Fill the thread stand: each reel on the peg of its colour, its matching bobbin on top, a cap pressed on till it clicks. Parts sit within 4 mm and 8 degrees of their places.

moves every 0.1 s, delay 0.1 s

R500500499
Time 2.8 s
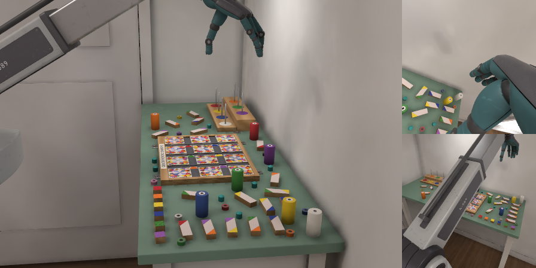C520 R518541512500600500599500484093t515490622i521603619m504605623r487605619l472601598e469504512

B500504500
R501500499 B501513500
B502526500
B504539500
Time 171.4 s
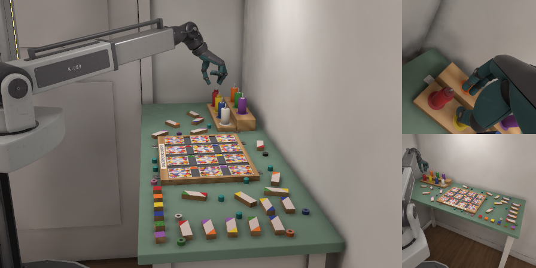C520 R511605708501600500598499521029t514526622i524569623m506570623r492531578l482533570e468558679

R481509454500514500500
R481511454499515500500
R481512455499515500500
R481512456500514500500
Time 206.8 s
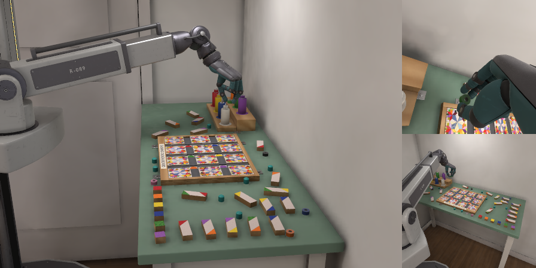C520 R525602635500600500596500472015t515532622i524562623m506562623r492531574l482531567e475556627

R512493551501496500500i500501500r499500500
R512493551501496500500t500502499r500500501l500501502
R511494551501497500500
R511494551501497500500t500502500
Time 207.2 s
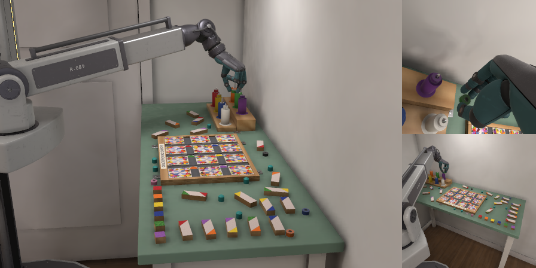C520 R530599658500600499597500477015t515532622i524562623m506562623r491530574l482531566e481553647

R512495550501497500500t500504499i500499500
R511497547501497500500t500505499m500496499r500500498l501500500
R509502539501497499500m500497499l501500499
R506506527500498499500t500504499
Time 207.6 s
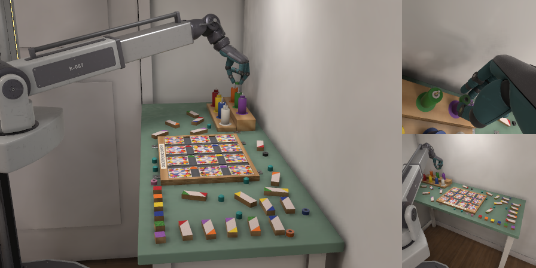C520 R535597683499600500598501482015t516532622i524562623m506562624r492530575l482532567e488551670

R503504513500499500500t500503499
hold
Rt500502500r499500500l500500501
Rr500500501l500500502
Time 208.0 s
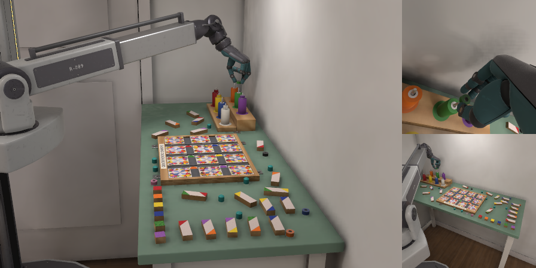C520 R536599689500600499599500483015t516532622i524562623m506562624r492530574l482532566e489552673

Ri500501500
R501500499m500498499
R501500498r500500501
Rl501500501
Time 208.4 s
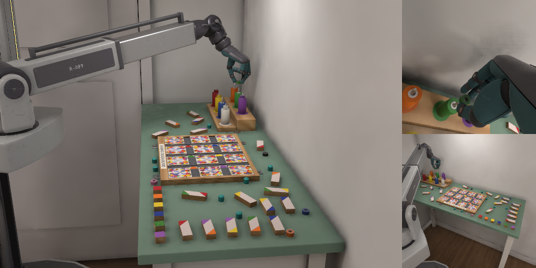C520 R536599689500600500599500483016t516532623i524563623m506562623r492530575l482532568e489552673

R501499498t499502499
hold
Rl500501501
hold
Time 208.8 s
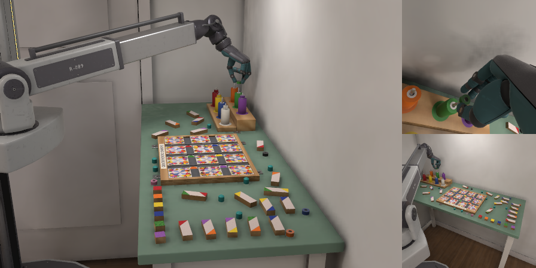C520 R536599688500600500599500483016t515532622i524563623m506562623r492530576l482531568e489552673

R500503499
R500508499t500503499
R500511499i500499500l501500500
R501512499r500500498
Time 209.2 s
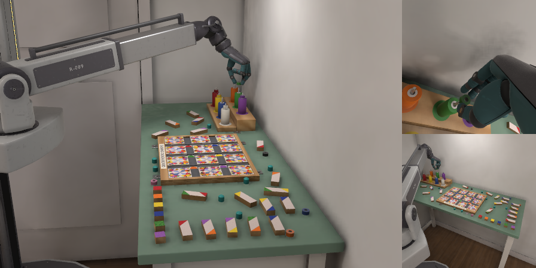C520 R536601688500600500599500483016t515532622i524563623m506562623r492530576l482532569e489555673

R501512499t500504499m500497499l501500499
R500511499
R500508499r500500498
R501506499t500503499
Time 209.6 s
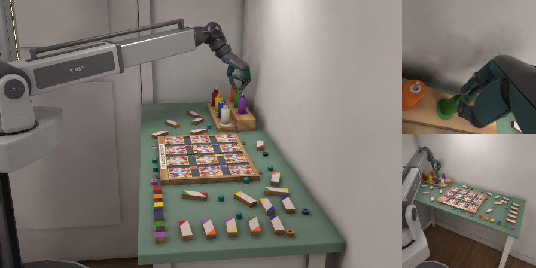C520 R536606688500600500599500483015t515532622i524562623m506562623r492530575l482532568e489559673

R501504499
hold
hold
R500500499
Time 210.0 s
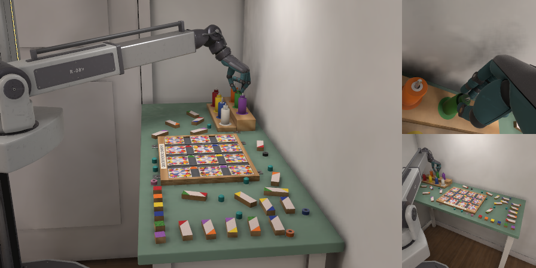C520 R536608688500600500599500483015t515532622i524562623m506562623r492531575l482532567e489560673

hold
hold
Rt500502499m500498499
Rt500501500m500499500r500500499
Rt500499500m500501500r500499500
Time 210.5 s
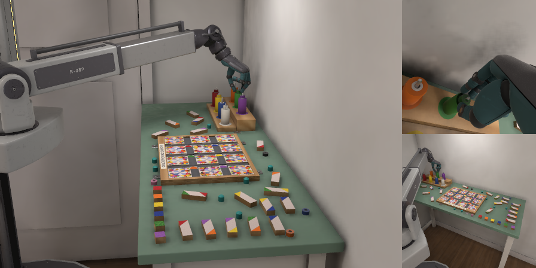C520 R536608688500600500599500483015t515532622i524562623m506562623r492531575l482532567e489560673

Ri500501500r499500500
Rt500499500i500502500m500501500r500500499
Rt500499500m500501500r500500499
Rt500497500i500504500m500503500
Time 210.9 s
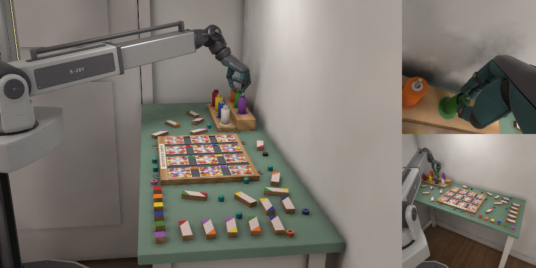C520 R536608688500600500599500483017t515531622i524563623m506563624r492530575l482532567e489560673

Rt500495500i500506500m500507500r500500501l500500501
Rt500496500m500506500r500501502l500500502
hold
Rm500500499r499501502l500501502
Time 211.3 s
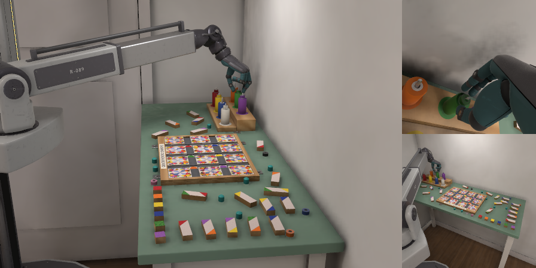C520 R536608688500600500599500483028t515526622i524569623m506569624r492531576l482532568e489560673

Rl500501502
hold
hold
R501489498m500501500
R501479496
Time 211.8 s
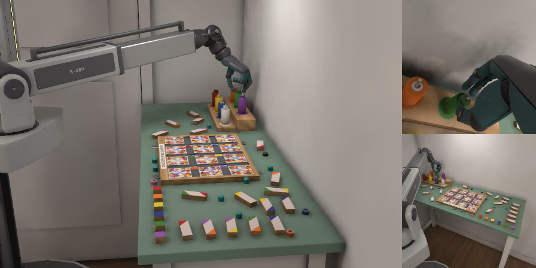C520 R536606688500600500599500483028t515526622i524569623m506569623r491532578l482533570e489559673

R500475483501502500500
R500475468501503500500
R499485456500504500500
R499494450500505500500
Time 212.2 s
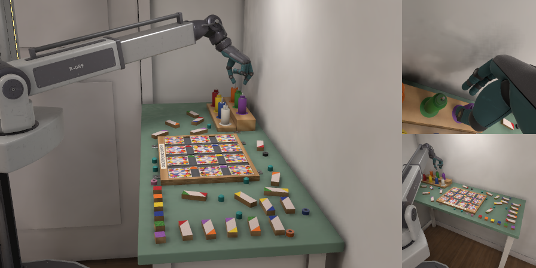C520 R536597679500600501598500480029t515526622i524569623m506570623r491532578l482533570e489552667

R500501447500506500500
R500505448499506500500
R500507449499506500500
R501507448500506500500
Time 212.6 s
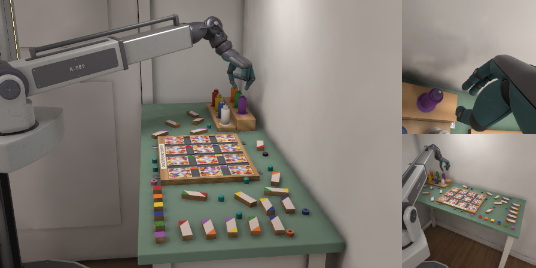C520 R535598653500600500596500470029t515526622i524569623m506570623r491532578l482533570e487553644

R502507448500506500500
R502507449499506501500
R502508449499506501500
R502508449500506500500
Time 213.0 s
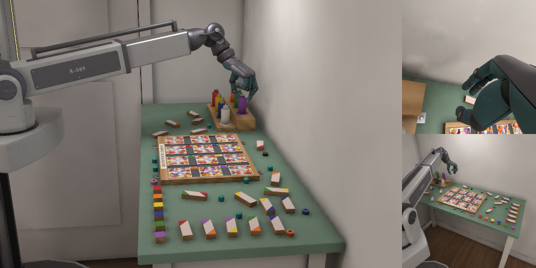C520 R536601633500600500593500463029t515526622i524569623m506570623r491532578l482533570e487555631

R503507449500506500500
R504507449499506500500
R505507449499507500500
R505508449500507500500
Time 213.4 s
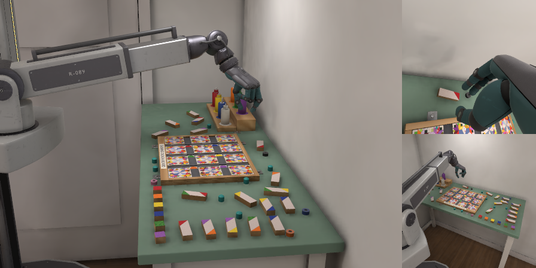C520 R538605608500600500588500453029t515526622i524569623m506570623r491532578l482533570e488558609

R506508449500506500500
R507508449499506500500
R508507449499506500500
R508507450500506500500
